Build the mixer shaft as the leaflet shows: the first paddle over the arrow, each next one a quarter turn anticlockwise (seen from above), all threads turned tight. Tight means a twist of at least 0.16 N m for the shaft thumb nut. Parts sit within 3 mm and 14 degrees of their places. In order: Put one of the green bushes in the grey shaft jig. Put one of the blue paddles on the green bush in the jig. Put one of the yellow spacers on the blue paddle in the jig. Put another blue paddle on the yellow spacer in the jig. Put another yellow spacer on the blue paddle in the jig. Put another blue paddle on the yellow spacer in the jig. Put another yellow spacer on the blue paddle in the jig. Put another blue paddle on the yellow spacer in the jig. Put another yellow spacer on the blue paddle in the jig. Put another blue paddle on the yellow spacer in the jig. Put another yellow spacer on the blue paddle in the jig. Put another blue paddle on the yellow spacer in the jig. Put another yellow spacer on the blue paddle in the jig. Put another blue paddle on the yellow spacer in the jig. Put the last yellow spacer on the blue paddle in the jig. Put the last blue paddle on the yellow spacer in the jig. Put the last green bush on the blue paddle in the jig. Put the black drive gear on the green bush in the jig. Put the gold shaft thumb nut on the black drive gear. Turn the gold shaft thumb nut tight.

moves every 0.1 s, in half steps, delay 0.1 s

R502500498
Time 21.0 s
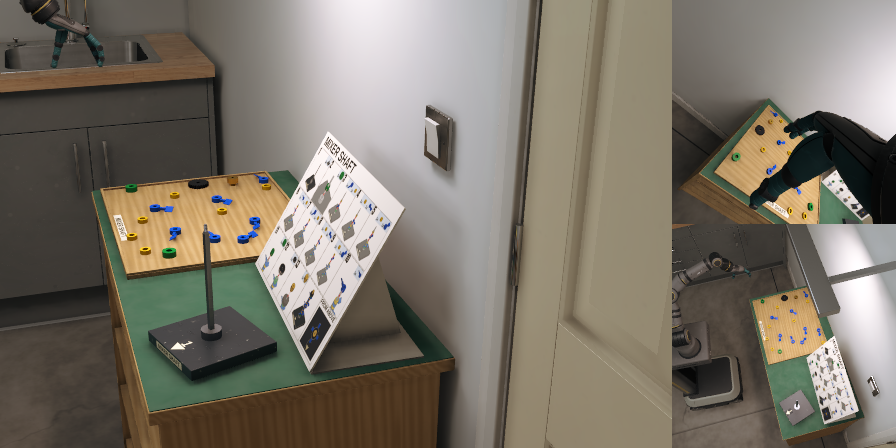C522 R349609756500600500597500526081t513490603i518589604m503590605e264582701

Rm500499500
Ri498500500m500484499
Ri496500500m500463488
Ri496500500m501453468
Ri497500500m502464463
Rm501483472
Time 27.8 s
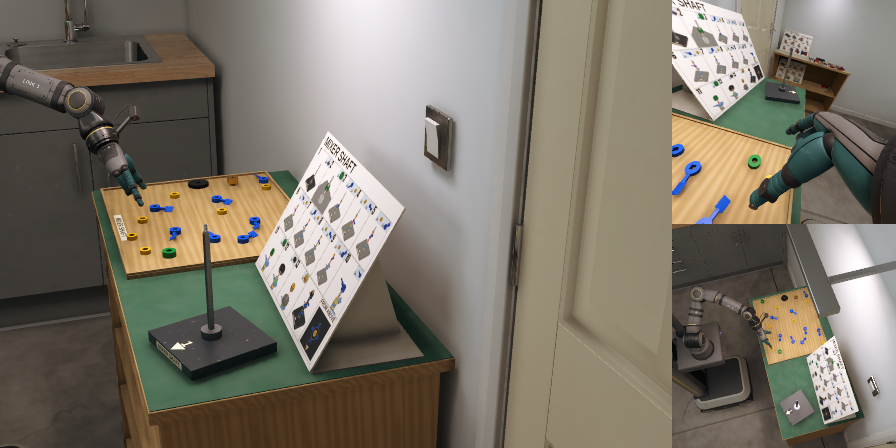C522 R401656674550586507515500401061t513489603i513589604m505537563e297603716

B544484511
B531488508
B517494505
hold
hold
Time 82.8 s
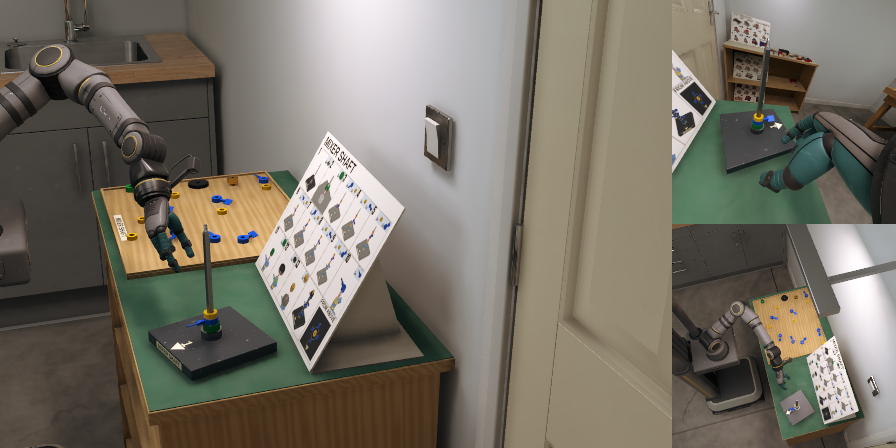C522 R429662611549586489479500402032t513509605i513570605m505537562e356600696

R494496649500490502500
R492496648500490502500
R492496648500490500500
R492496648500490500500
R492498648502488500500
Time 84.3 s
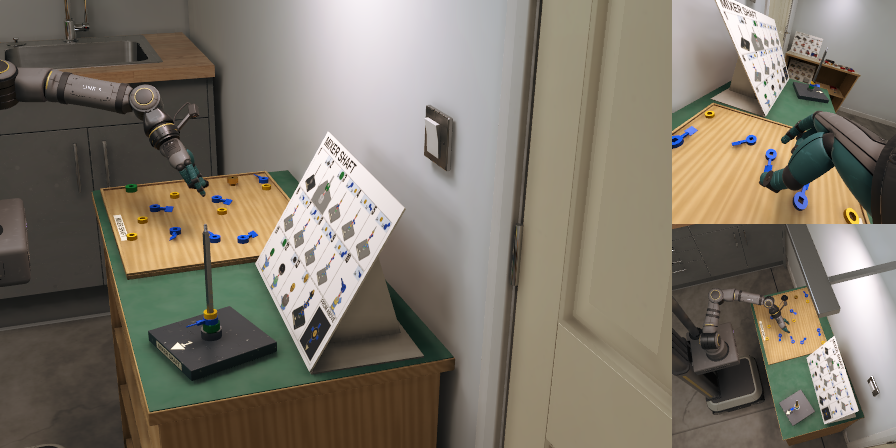C522 R424662702550586508518499402032t513509605i513570605m505537562e316613720

R495508645502464500500
R494510647500464500500
R495512643500466500500
R497524631502468500500
R499538615502472502500
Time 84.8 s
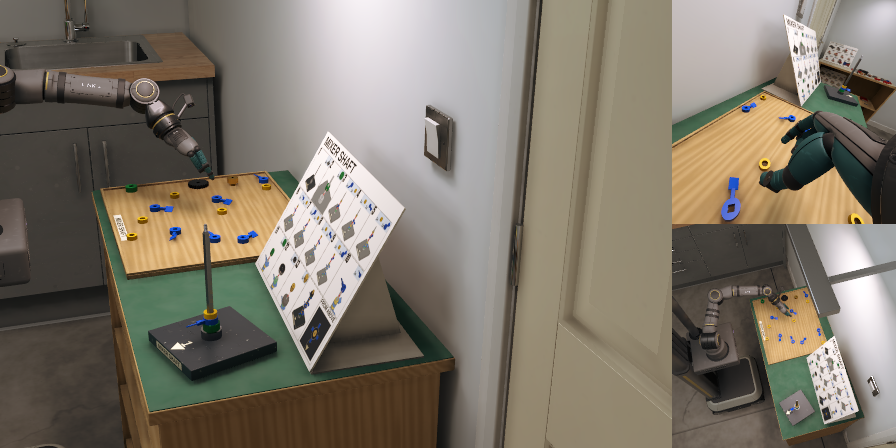C522 R423664732546587520541499409032t513509605i513570605m505537562e315615720

R502552579502478502500
R505558545502484500500
R505544519
hold
hold
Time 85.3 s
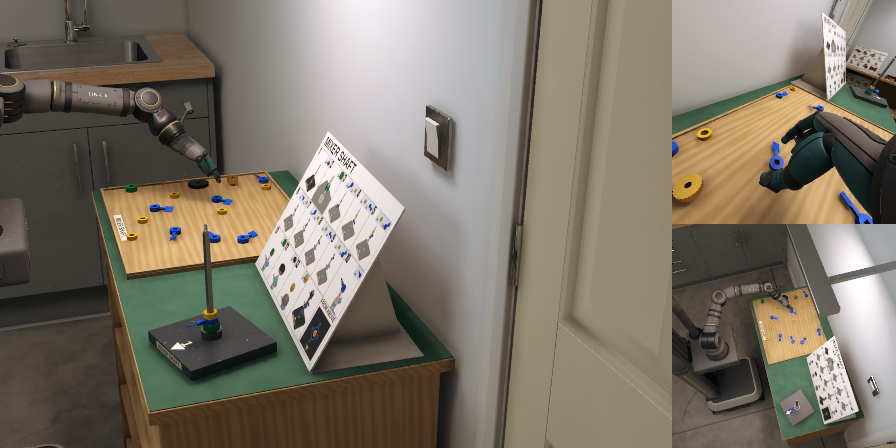C522 R423673748542587527554500416032t513509605i513570605m505537562e318621721

hold
hold
R500500498
hold
hold
R501500496
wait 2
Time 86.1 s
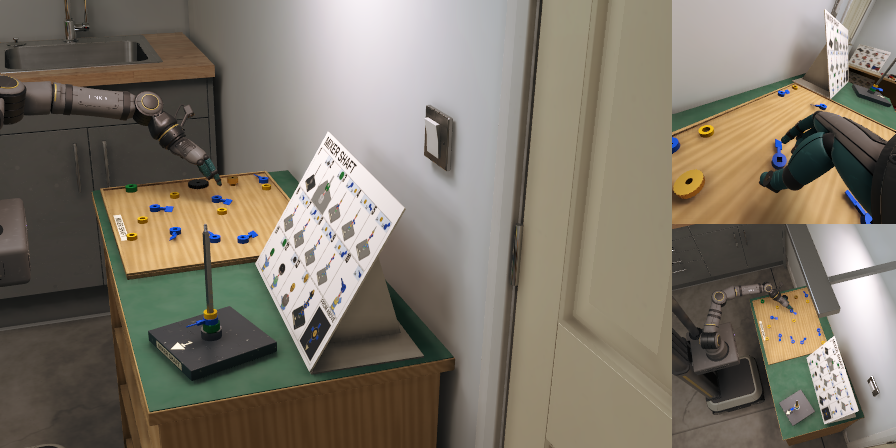C522 R423674748542586527554500416032t513509605i513570605m505537562e318621722

hold
R502500500500508500500
R504500501500516500500
R504500503500526500500
R504498503500532500500
R504498503500538500500
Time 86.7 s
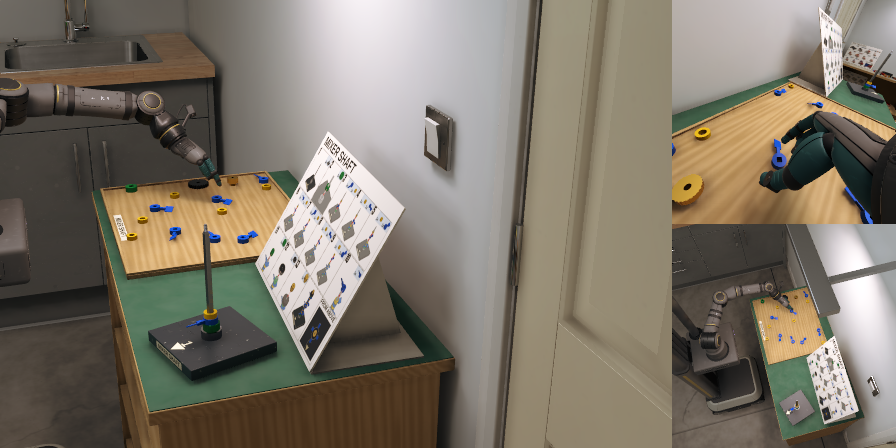C522 R423674748544586525548500413032t513509605i513570605m505537562e320623722

R504498503500540500500
R502500502500534502500
R502500502500528502500
hold
hold
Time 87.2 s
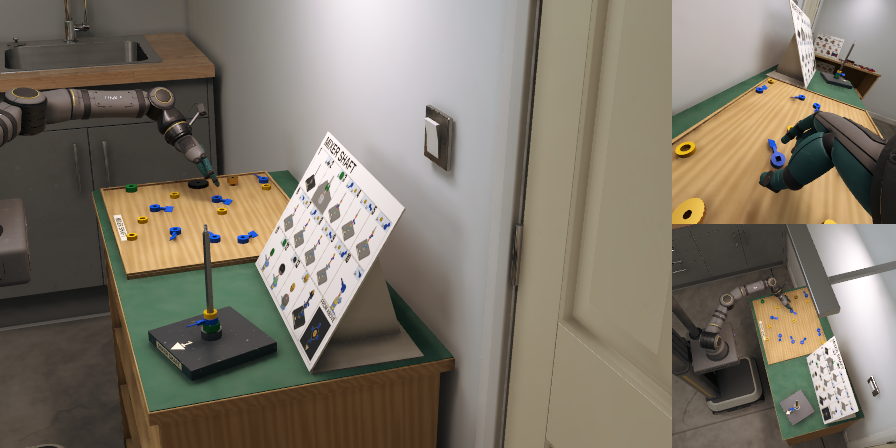C522 R424674749548587513526500403032t513509605i513570605m505537562e330627720

hold
hold
hold
R502510486t500505500i500495500
R504522474
R505536468t500505500i500495500
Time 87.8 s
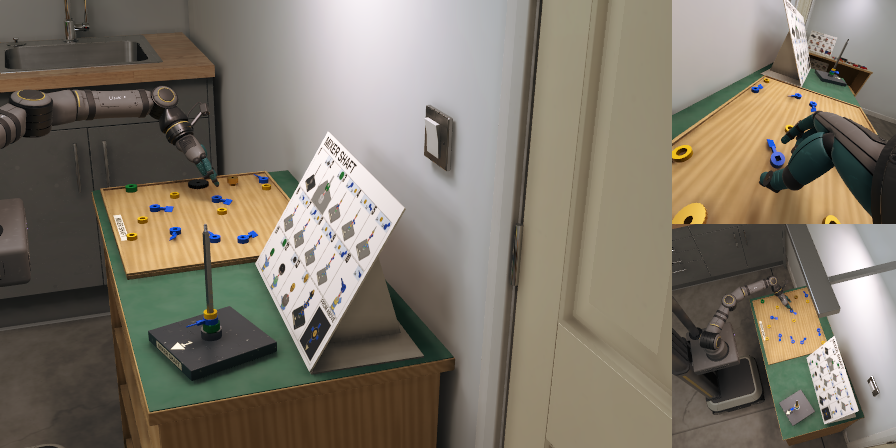C522 R424674749548587511522500403030t513510605i513569605m505537562e332628720

R505542468t500504500i500495500e481520505
R503544478t500504500i500495500
R502538486t500504500i500495500
R501526494t500504500i500495500
R501514496t500504500i500495500
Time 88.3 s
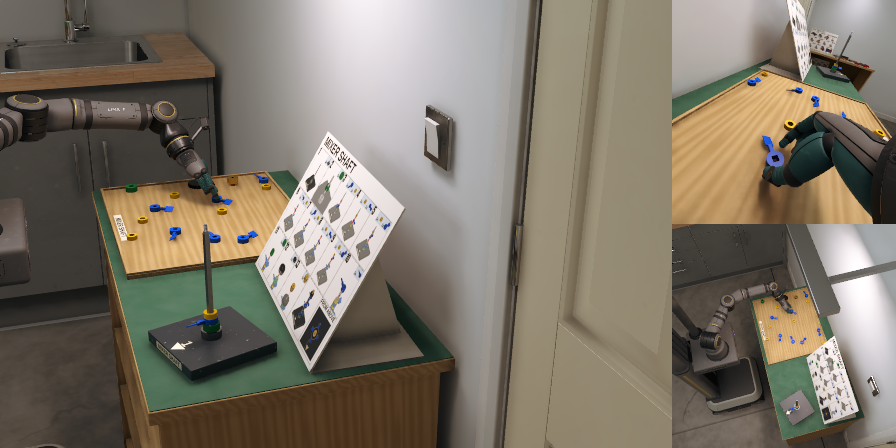C522 R425682744548587511522500403020t513516605i513561605m505537562e329631721

Rt500504500i500495500
Rt500505500i500495500
Rt499505500i500495500
Rt499506500i500495500
R502500500t499502499i500498499
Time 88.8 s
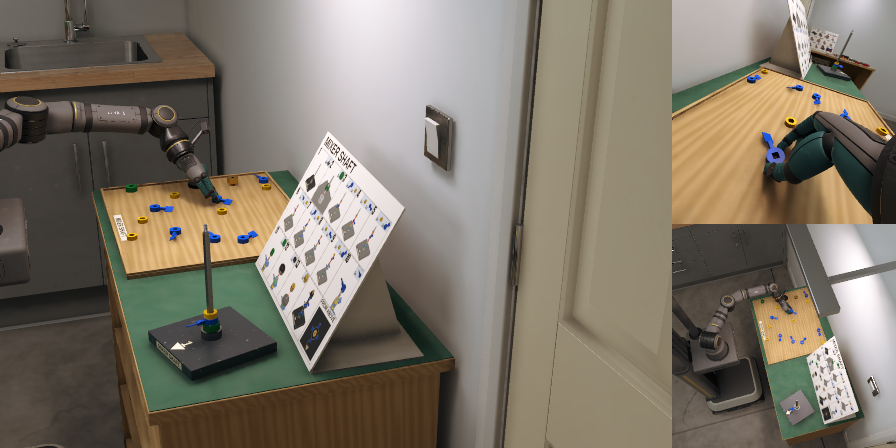C522 R425684743548587511522500403013t514521605i513555606m505537562e329632721

R502496498t500506498i501494498m500500499
R503476494m500500497
R502452486500502500500
R504436462i500495499m500500497
R504434434500504500500m500500497
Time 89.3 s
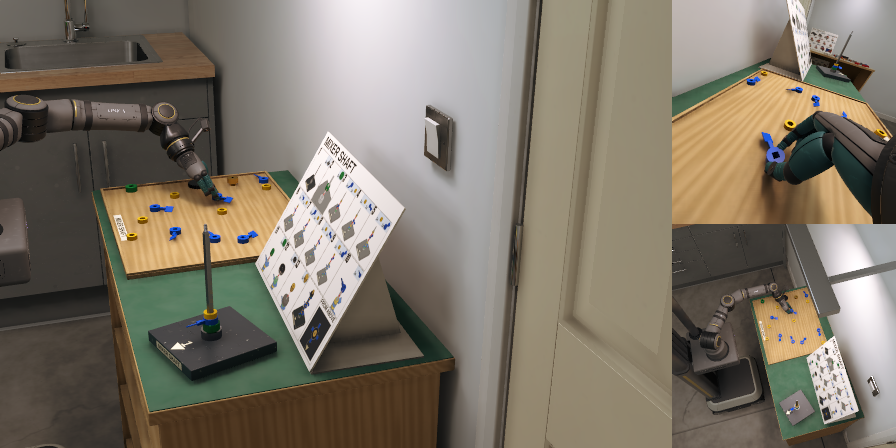C522 R425681743548587511522500402011t514522604i513554605m505537560e329630721

R509436402500506500500
R508440380500508500500
R510444366500510500500
R511444360498510500500e479454493
R511444360498510500500e487460492
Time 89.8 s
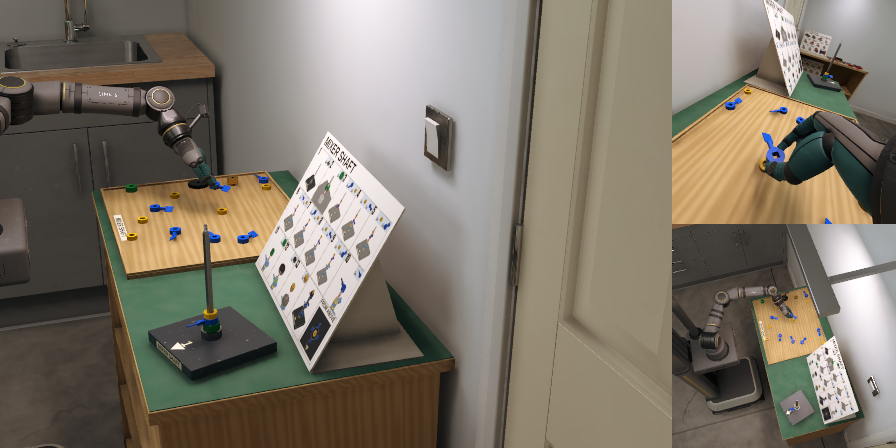C522 R426668724549587510518500402011t514522604i513554605m505537557e322620721

R511444360498508500500
R511444360500508500500
R511446360500508500500
R511446360500510500500
R511444360500510500500
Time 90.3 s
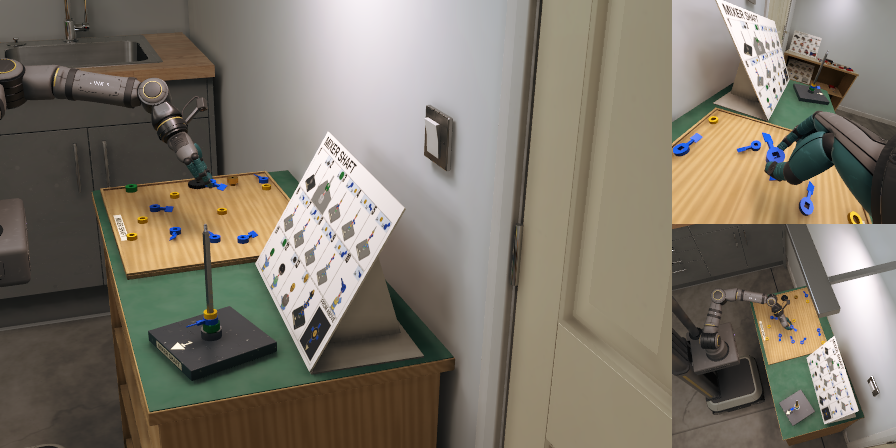C522 R428657697549587507513500401011t514522604i513554605m505537557e321611719

R511444360500510500500
R511444360498510500500
R511446360498510500500
R511446360498508500500
R511446360500508500500
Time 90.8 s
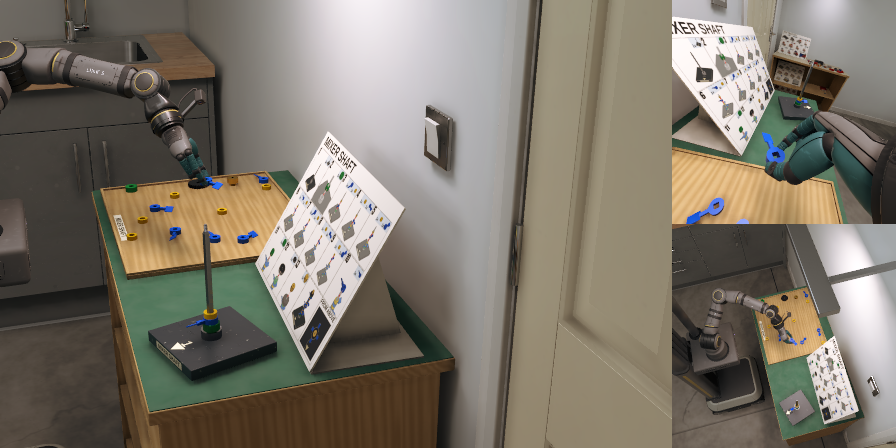C522 R430646669550587503506500400011t514522604i513554605m505537557e327601713

R511448360500508500500
R511452358500510500500
R511456358500510500500
R511460356500510498500
R512464354500508498500
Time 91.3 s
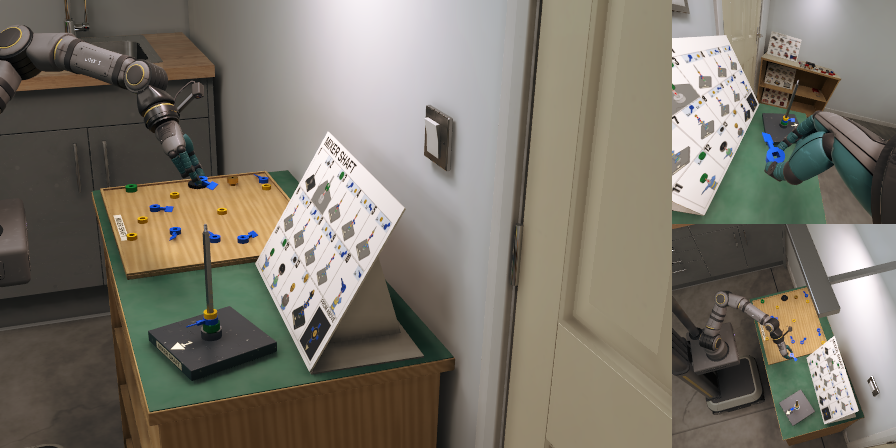C522 R432636640549587500500500400011t514522604i513554605m505537557e337592703

R512468354498508498500
R512472352498508500500
R510478352498508500500
R510482352500508500500
R510486352500508500500
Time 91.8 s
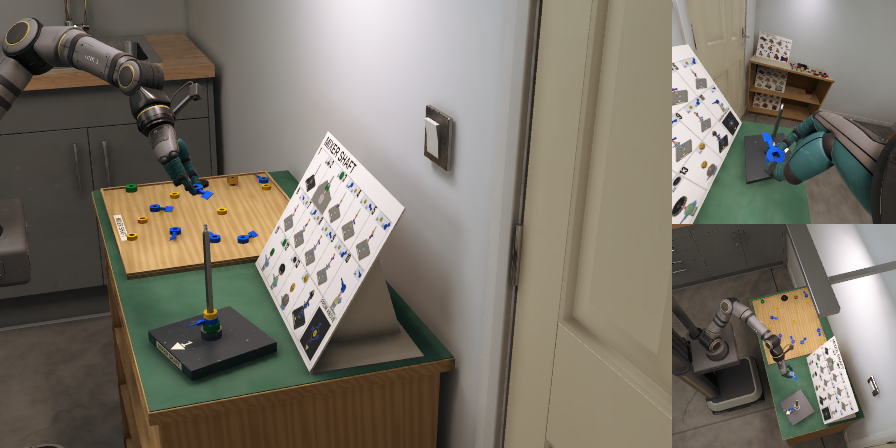C522 R435630611550587497494500400011t514522604i513554605m505537557e349586688

R511490356500508500500
R509494374500508498500i501494498
R507496398500506498500i501493498
R504498436m500500499
Ri501495499
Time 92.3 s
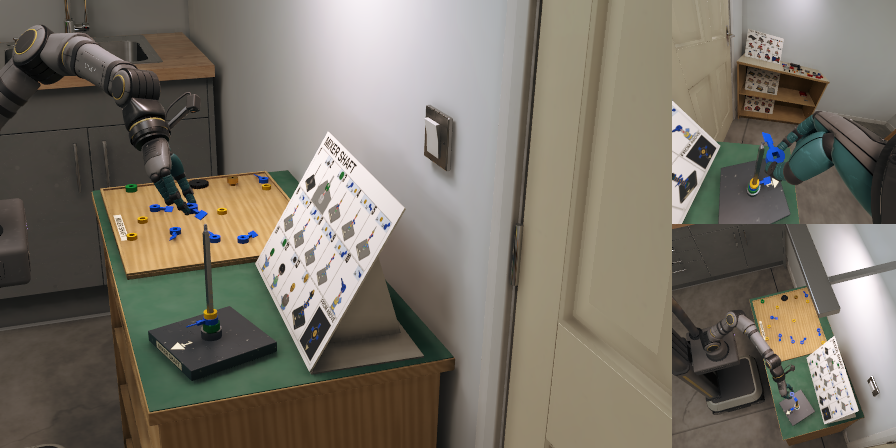C522 R437628584549587495489500401011t514522604i513554605m505537557e360587669

hold
R500498498
Rt500505500m500500501
hold
hold
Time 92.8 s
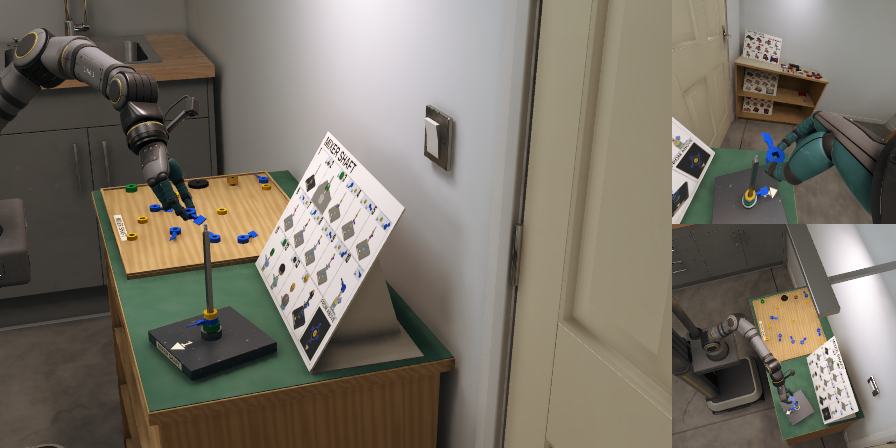C522 R437628580550587495489500401011t514521604i513554605m505537556e361587666

hold
R502500502
hold
hold
hold
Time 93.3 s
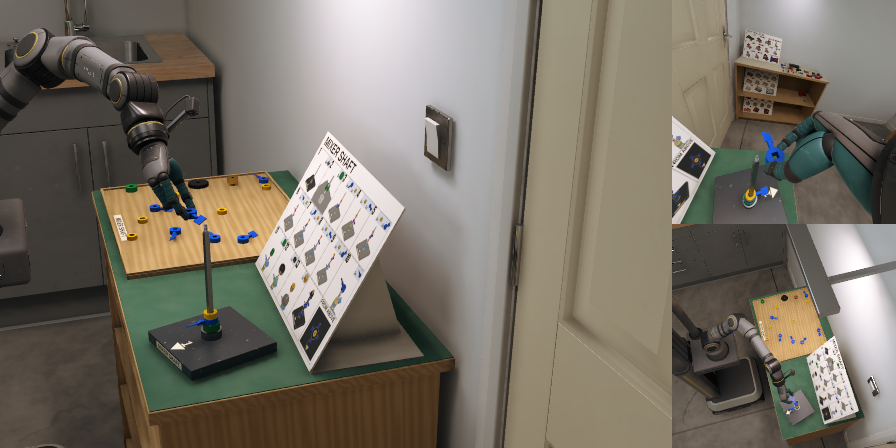C522 R437628580550587494489500401011t513521605i513554605m505537557e361587667

R518502499
R537508497
R541518496
R531530497
R516538498
R506544499e515520506
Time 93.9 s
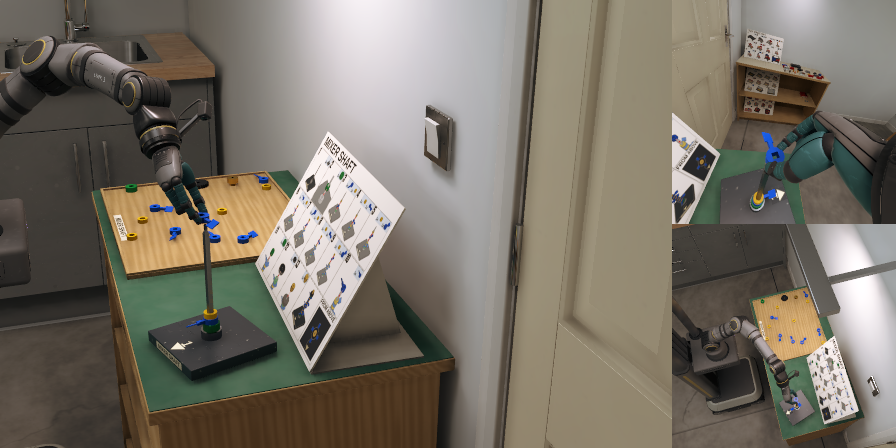C522 R442630580549587494488500401011t513521605i513554605m505537557e364591664

R502562498e515522510
R500580500
R500602500
R500616500
R500624500
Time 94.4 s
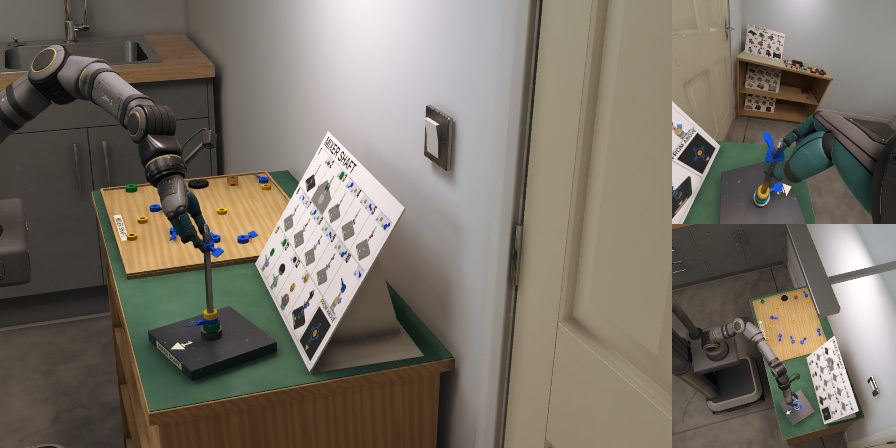C522 R443643580550587495489500401011t513521605i513554605m505537557e367595666

R500622500
R500606500
R500582500
R500550500
R500524500
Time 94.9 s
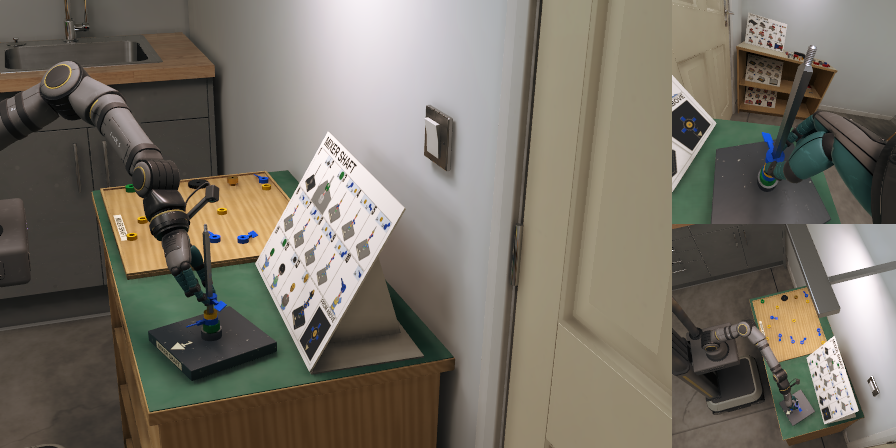C522 R443666579550587494489500401011t513521605i513554605m505537557e372603665

hold
hold
hold
R500498500t501504499i500497499
R500496500t500501500i500499500
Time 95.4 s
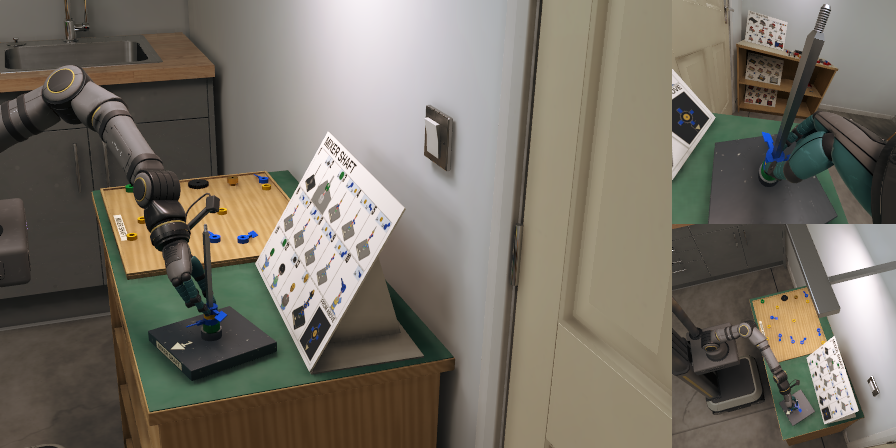C522 R443669579550587494488500401011t513521605i513554605m505537557e372604665

Rt500499500i500501500
R498492500t500498500i500501500
R494482501500502500500t500498500i500502500
R483470504t500497500i500503500
R458462510500504500500t500495500i500506500m500500501
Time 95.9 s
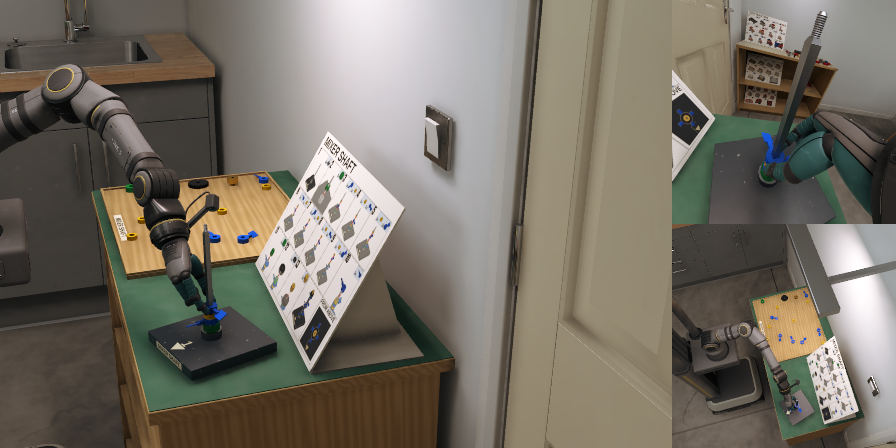C522 R443668579550587494488500401014t513519605i513556605m505537557e372603665

R434460522500506500500t500491499i500510500m500500502
R417466544500508500500i500510500
R414472572500508500500m500500504
R425482598t499498500
R436490618500504502500
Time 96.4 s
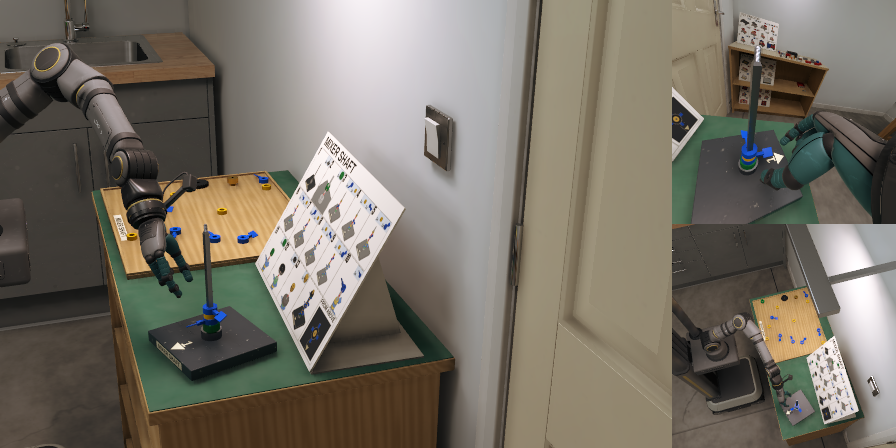C522 R431661585550586492484500401028t513511604i513567605m505537560e365594674

R444494629
R450496634
R452496634500502500500
R454496635500504500500
R454498635
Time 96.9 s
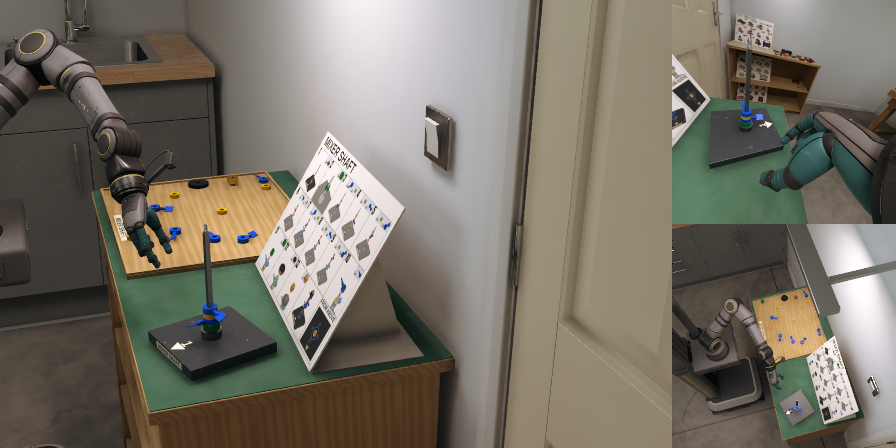C522 R419659610549587491483500401030t513510605i513568605m505537562e350593696

R454500635
R454502635
R454502635
R454504635500502502500
R454506635
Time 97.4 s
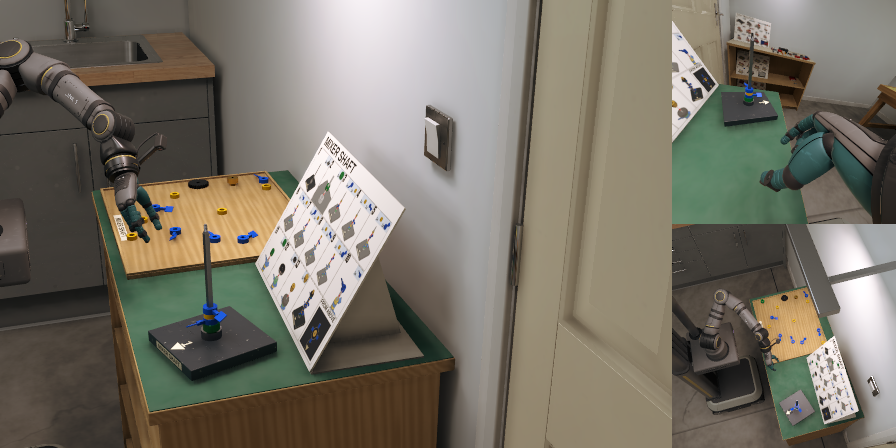C522 R410660637550586490481500402030t513510605i513568605m505537562e328602713

R454510635
R454512635500502500500
R454514635
R454514635
R454516633
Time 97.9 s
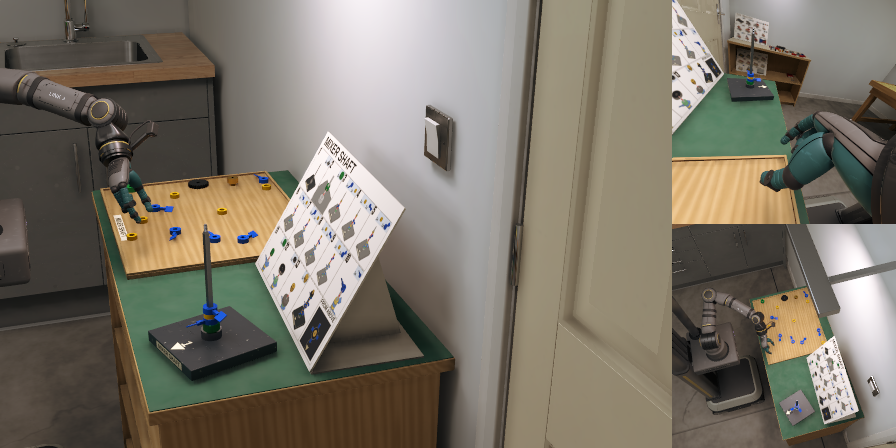C522 R400661664549586490480499402030t513510605i513568605m505537562e306612719

R454520631
R456532619502502502500
R461546599
R470556566
R481558536e484530500
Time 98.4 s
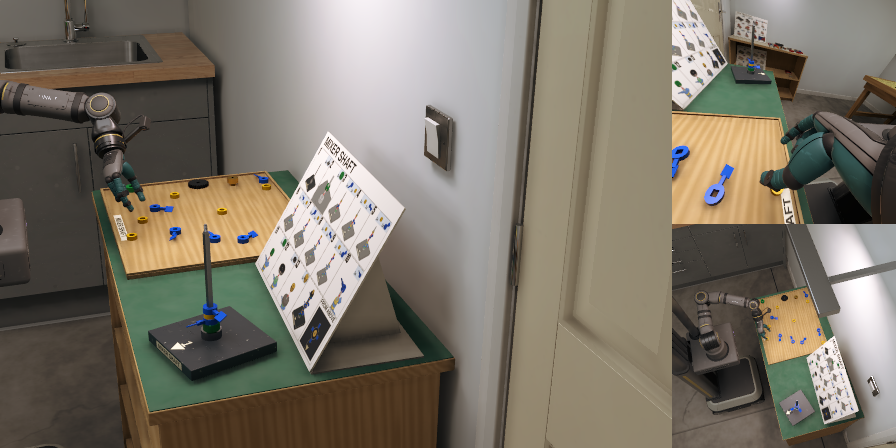C522 R391666689549586489479500402030t513510605i513568605m505537562e293619718

R490544515
hold
hold
R502502498500500500500
R502500498
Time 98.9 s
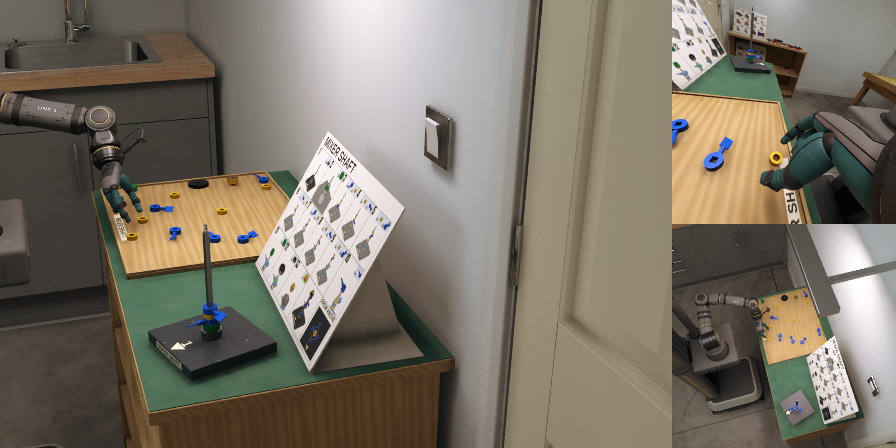C522 R388674694549587489479500402030t513510605i513568605m505537562e291623718

hold
R501504492t500506500i500495500
R499514482
R496526471i500495500
R497538469t500505500i500495500
R498542473t500504500i500495500
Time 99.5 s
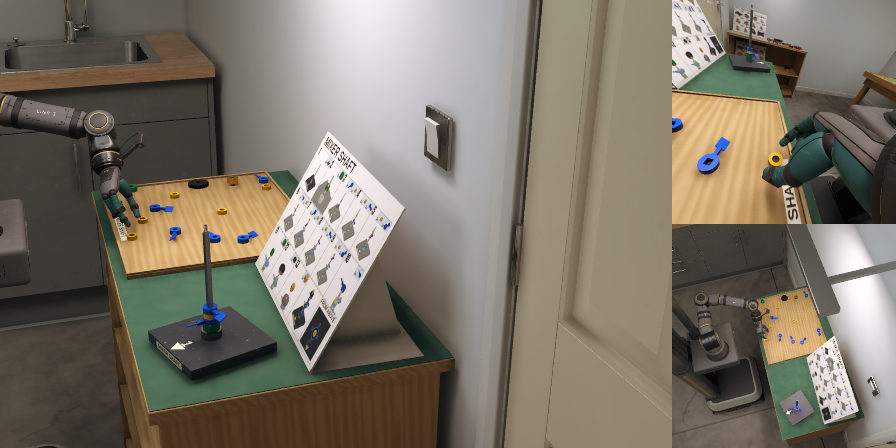C522 R388677691549587489479500402022t513515605i513563605m505537562e291624718

R499544482t500504500i500495500
R500534488t500504500i500494500
Rt500505500i500494500
Rt500505500i500494500
Rt500505500i500494500
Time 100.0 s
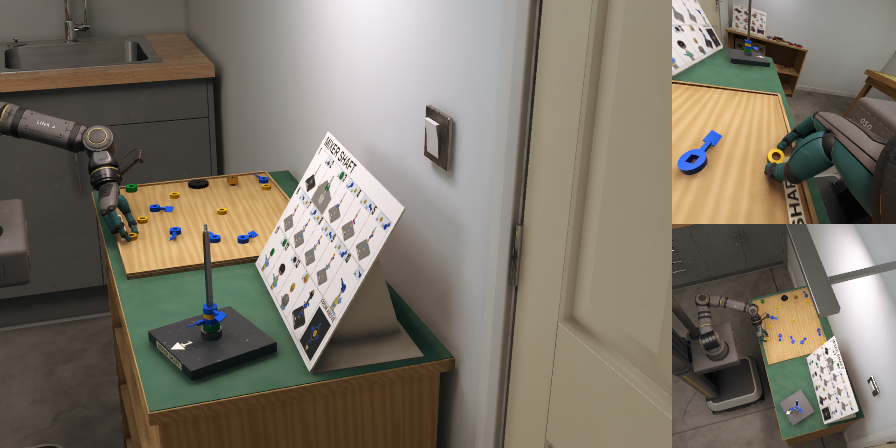C522 R387684688549587489479500402012t513521605i513555606m505537562e292626718

Rt499505500i500494500
R502502498t499503499i500497499
Rt500506498i501494498m500500499
R502500500m500500497
R502486498t500509498i501493498
R505464495m500500497
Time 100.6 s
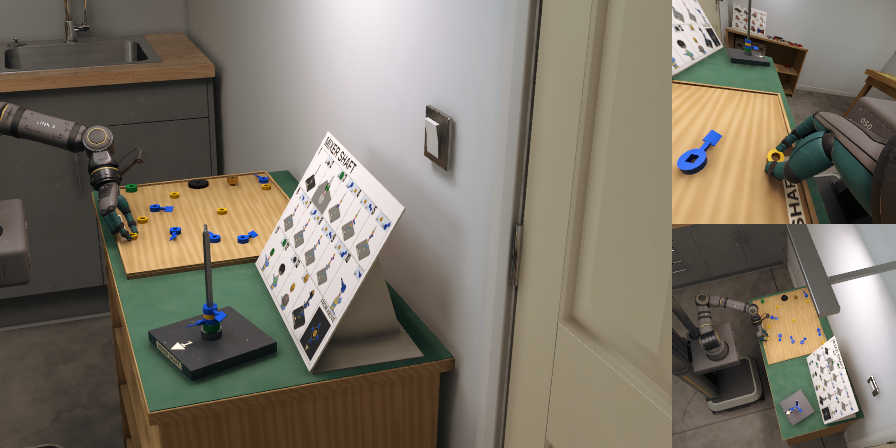C522 R387684688549587489479500402009t514522605i513551606m505537560e291626718

R511442479t500507499i501495499m500500497
R520432459t500506499
R532428432
R544430409500502500500i501494498
R550430396
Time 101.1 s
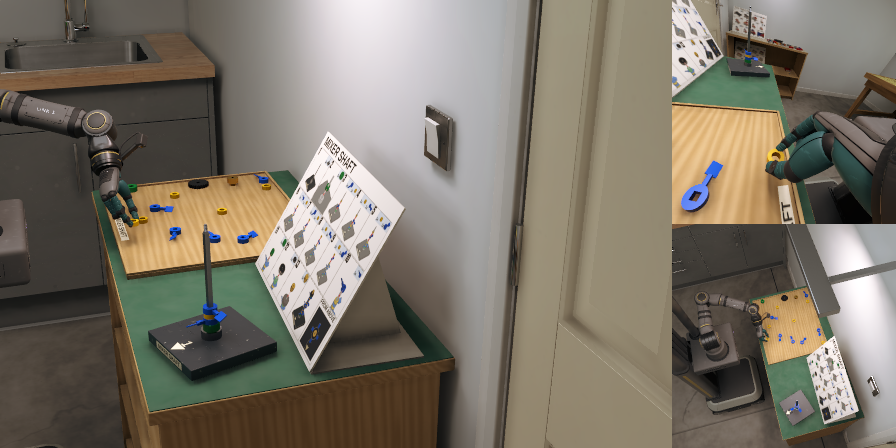C522 R391672681549587490479500402009t513523605i513552606m505537557e293621718

R553430389e572464509
R553430387
R554430385498502500500
R554432385
R554432385t500507498i500493498
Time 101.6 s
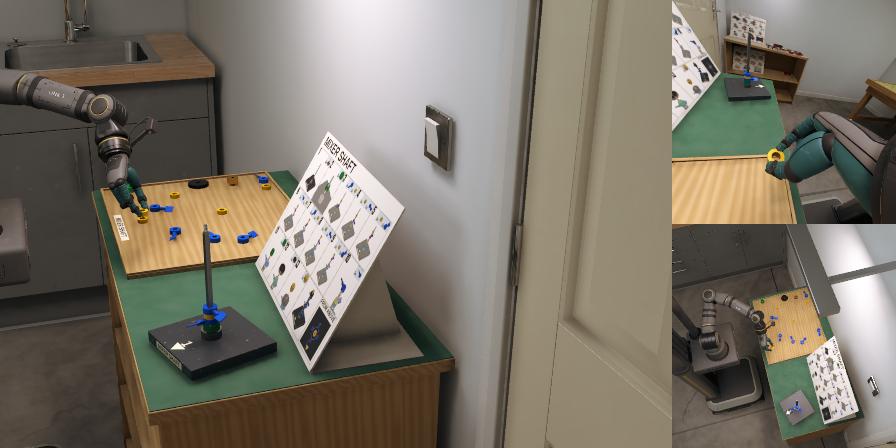C522 R401658659548587489478500402009t513523605i513552606m505537557e307613719

R553432387500502498500
R553432387500504498500t501507498i501493498m500500499
R554432385
R554434383
R554438383
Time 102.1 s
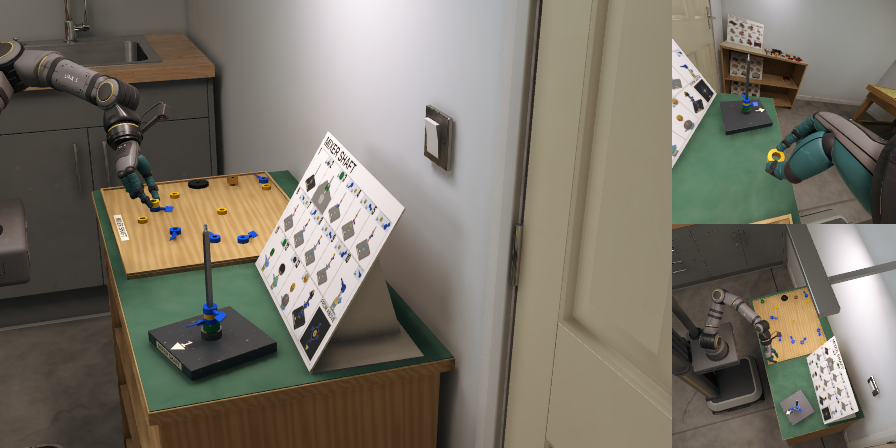C522 R412645637548587488476500403009t513523604i513552606m505537556e327602714

R556442381498502500500
R557446379
R557452377
R557458375500502498500
R559464375
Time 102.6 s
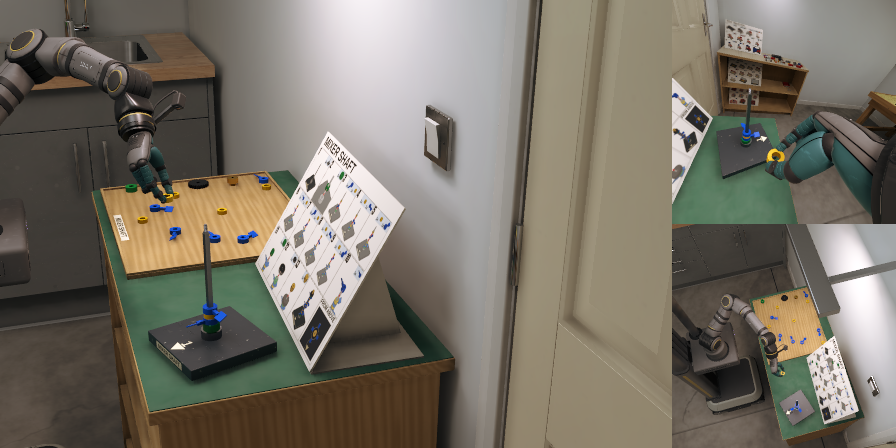C522 R423634613548587487475500403009t513523604i513552606m505537556e345593700

R559470375500502498500
R559476375
R554482385
R547488402
R535494430500502498500
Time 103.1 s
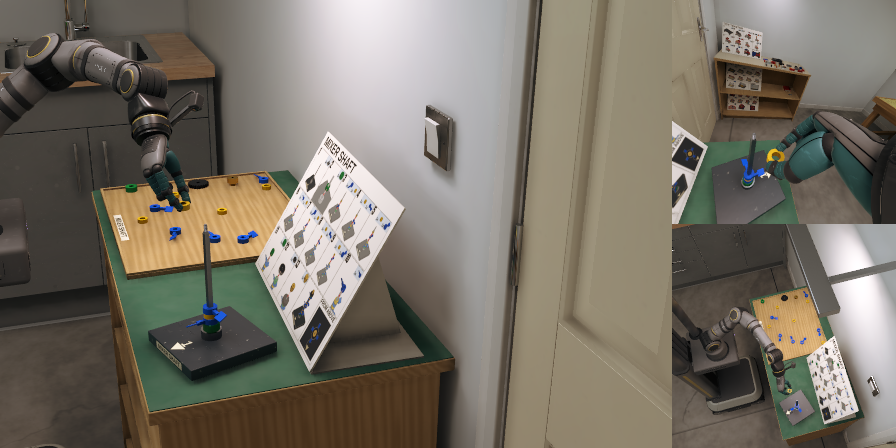C522 R434628588548587487474500404009t513523604i513552606m505537556e361592679

hold
R508500485
Rt501506499i501494499
Rm500500501
hold
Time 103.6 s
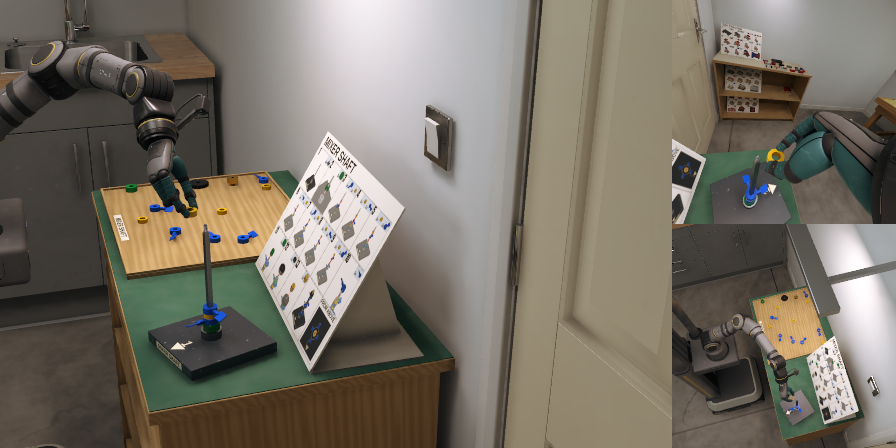C522 R437628581548587487473500404009t513523604i513552606m505537556e365594670

R504502499
R519504495
R534508491
R538518490
R529528492
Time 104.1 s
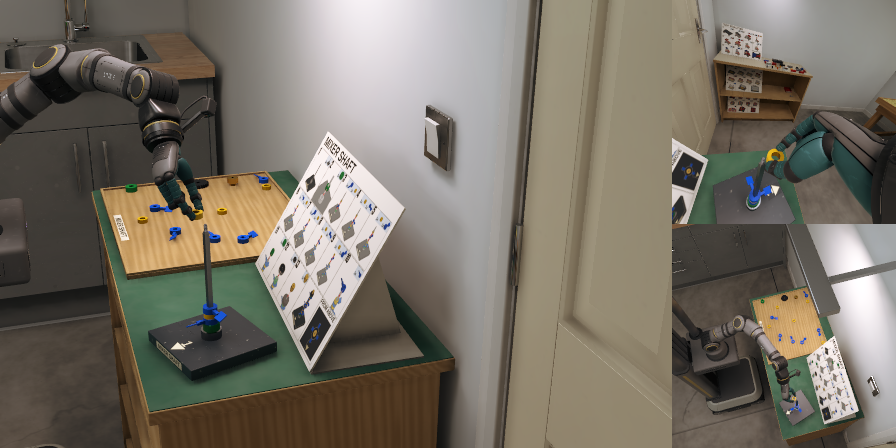C522 R440628580548587487473500404009t514523605i513552606m505537557e367595669

R517536494
R508542499
R502554498
R500572500
R500592500
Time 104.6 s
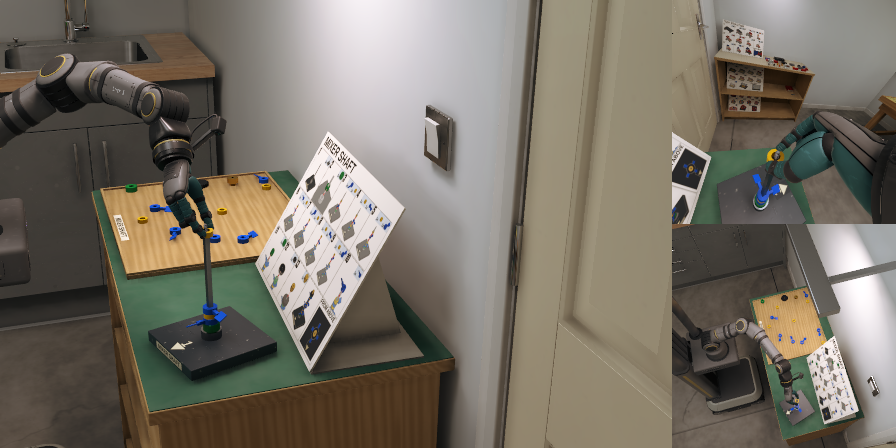C522 R443637579548587487473500404009t514523605i513552606m505537557e370599667

R500610500
R500618500e521548511
R500618500
R500602500
R500578500
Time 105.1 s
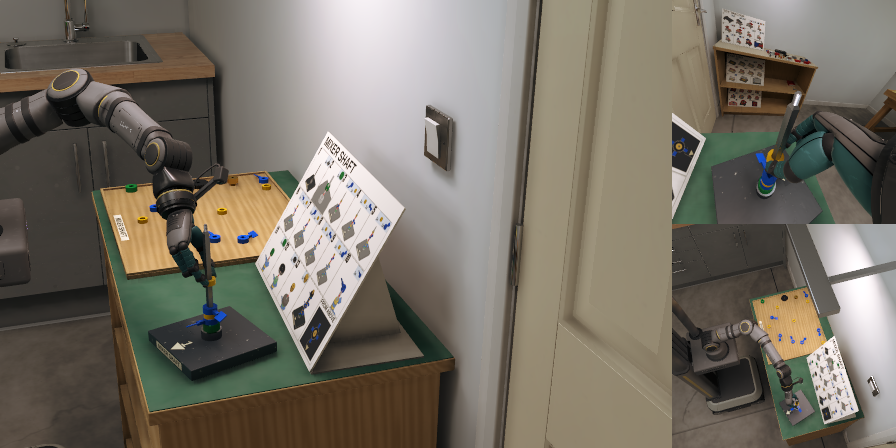C522 R443659579548587487473500404009t514523605i513552606m505537557e373606669

R500548500
hold
hold
hold
R500500500
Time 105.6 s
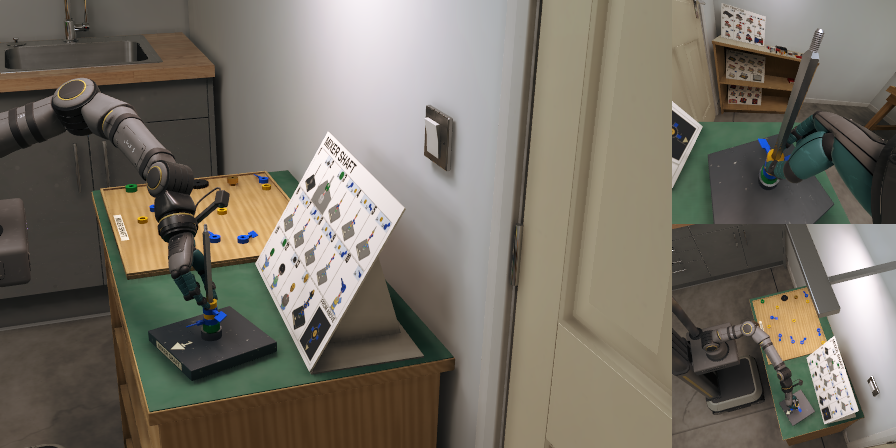C522 R443667579548587487473500404009t514523605i513552606m505537557e375611669

hold
Rt500503500i500497499
R500498500t499500500i500499500
R500496500t500499500i500501500
Rt500499500i500502500
R498488502t501498500i500503500
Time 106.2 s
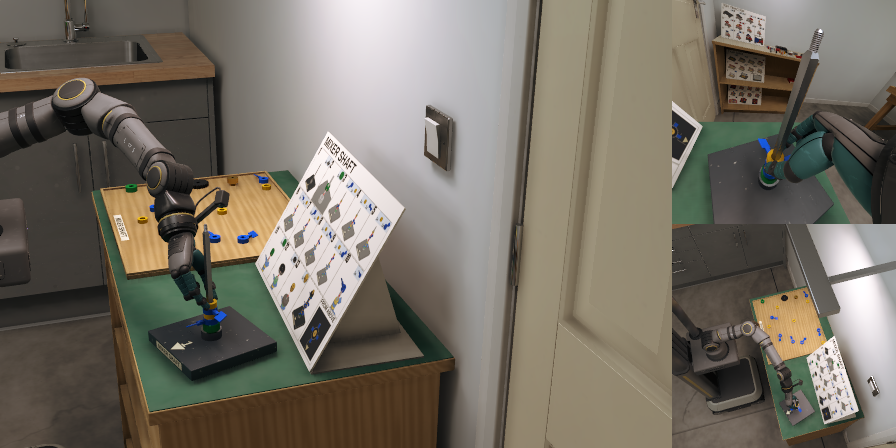C522 R443667579548587487473500404010t513522605i513553606m505537557e374611669

R491476503t501497500i500503500
R474464510t500492499i500510499m500500502
R450460521t499488499i499513499m500499503
R437464541500498500500t499489499i499513499m500499503
R438470565500496500500t499494500m500500503
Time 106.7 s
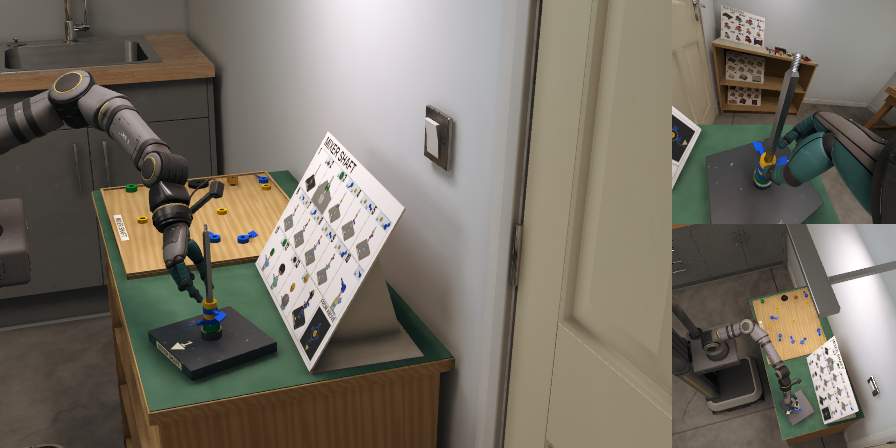C522 R440662581548586487473500404022t513515604i513562606m505537558e372606672

R456480590500494500500m500500503
R481488614500494500500i500501500
R501494630500492502500
R512498637500492502500
R515498640500490502500
